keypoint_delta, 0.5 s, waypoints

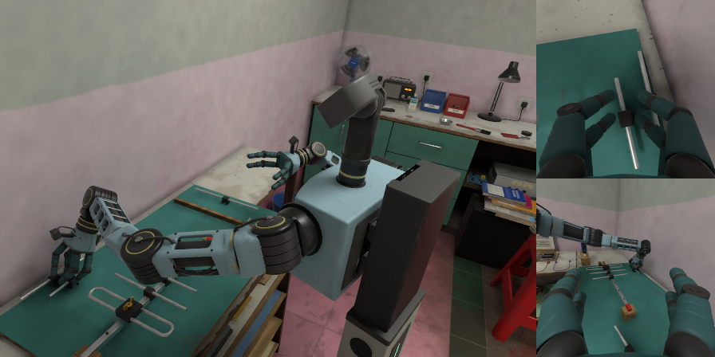R 30 526 1037, -79 7 -61, -61 -12 78, 112, tips 19 -66 131, 19 66 131, -19 66 131, -19 -66 131. L -479 742 758, -34 83 -44, -79 0 61, 26, tips 19 22 131, 19 -21 131, -19 -22 131, -19 21 131. Base. Camera 804, 4 47 88, 100 -9 0

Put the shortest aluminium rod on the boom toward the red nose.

R500500500i500500500m500500500 L500511500497500503504500498t500500500i500500500m500500499r500500500 B500500500
